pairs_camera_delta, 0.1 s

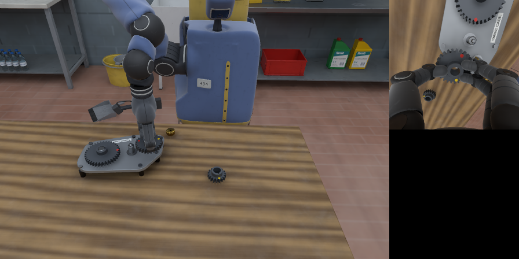R -143 37 903, 0 77 63, -25 -61 75, 25, tips 0 -24 158, 15 23 161, -15 23 160. Base. Camera 1546, 0 -79 -61

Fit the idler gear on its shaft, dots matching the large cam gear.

position x=-47 y=-12 z=+14 rotation rx=+0.5 ry=-11.5 rz=-8.0 grip=-15 thumb thumb_x=+0 thumb_y=+15 thumb_z=-7 index index_x=+0 index_y=-16 index_z=-8 middle middle_x=+0 middle_y=-15 middle_z=-8 | base forward=+0 left=+0 turn_left=+0.0
